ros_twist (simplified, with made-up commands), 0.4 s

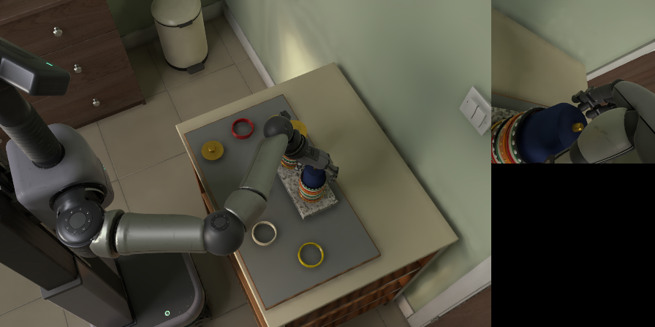R 622 -143 969, -2 -5 -100, 82 -57 1, 81, tips 12 -7 104, 18 88 105, 4 86 105, -10 86 102. Base. Camera 272 -633 2117, 15 45 -88, 92 -39 -5

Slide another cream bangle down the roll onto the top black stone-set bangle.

twist: {linear: {x: -0.087, y: -0.023, z: 0.060}, angular: {x: 0.13, y: -0.21, z: -0.21}}
gripper: {position: 0.081}
thumb: {thumb_x: 0.000, thumb_y: -0.003, thumb_z: -0.001}
index: {index_x: 0.000, index_y: 0.000, index_z: 0.000}
middle: {middle_x: 0.000, middle_y: 0.000, middle_z: 0.000}
ring: {ring_x: 0.000, ring_y: 0.000, ring_z: 0.000}
cmd_vel: {linear: {x: 0.000, y: 0.000}, angular: {z: 0.000}}
